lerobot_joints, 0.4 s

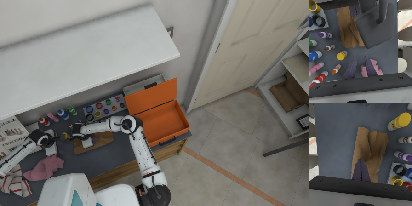R joints 94 3 -115 76 101 -67 -19, 473 14 39, 0 0 -100, 100 -2 0, 0. L joints 99 36 -110 95 97 -75 -35, 487 180 97, 0 -1 -100, -100 1 0, 31. Torso joints 353. Base. Camera 63 -234 1281, 38 -15 -91, -38 -93 -1
{"right_j1.pos": 93.9, "right_j2.pos": 3.0, "right_j3.pos": -114.9, "right_j4.pos": 75.9, "right_j5.pos": 100.5, "right_j6.pos": -67.5, "right_j7.pos": -19.2, "right_grip.pos": 0, "left_j1.pos": 98.9, "left_j2.pos": 36.5, "left_j3.pos": -110.0, "left_j4.pos": 94.5, "left_j5.pos": 96.5, "left_j6.pos": -74.7, "left_j7.pos": -34.9, "left_grip.pos": 24, "t1.pos": 353.1, "forward.pos": 0.0, "left.pos": 0.0, "turn_left.pos": 0.0}

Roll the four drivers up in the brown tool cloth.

{"right_j1.pos": 94.3, "right_j2.pos": 3.5, "right_j3.pos": -115.0, "right_j4.pos": 78.1, "right_j5.pos": 100.0, "right_j6.pos": -67.2, "right_j7.pos": -17.5, "right_grip.pos": 4, "left_j1.pos": 98.9, "left_j2.pos": 36.5, "left_j3.pos": -110.0, "left_j4.pos": 94.5, "left_j5.pos": 96.5, "left_j6.pos": -74.8, "left_j7.pos": -34.9, "left_grip.pos": 24, "t1.pos": 353.0, "forward.pos": -0.1, "left.pos": 0.0, "turn_left.pos": 0.0}
